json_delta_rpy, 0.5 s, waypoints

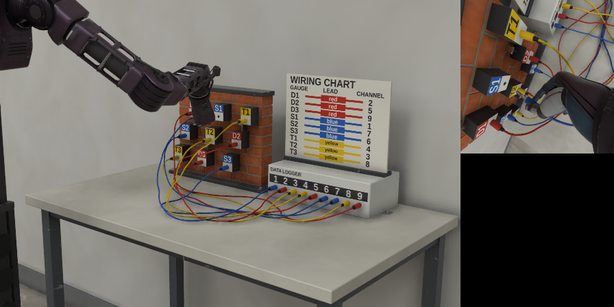R 545 -350 227, 71 59 -38, -3 -52 -85, 2, tips 19 29 104, 13 48 105, 6 38 52, -8 36 47, -19 35 43. Base. Camera -1294 -1158 561, 91 35 -22, 36 -93 0

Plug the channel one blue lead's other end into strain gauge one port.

{"arm": {"position": {"x": 16.7, "y": -10.1, "z": -4.7}, "rotation": {"roll": 6.6, "pitch": 3.5, "yaw": -8.0}, "grip": 0.00, "thumb": {"thumb_x": -2.4, "thumb_y": 10.5, "thumb_z": -3.2}, "index": {"index_x": 1.5, "index_y": -9.4, "index_z": -3.4}, "middle": {"middle_x": -0.1, "middle_y": 0.1, "middle_z": 0.9}, "ring": {"ring_x": 0.0, "ring_y": 0.0, "ring_z": -0.5}, "little": {"little_x": 0.2, "little_y": 0.0, "little_z": -0.1}}}
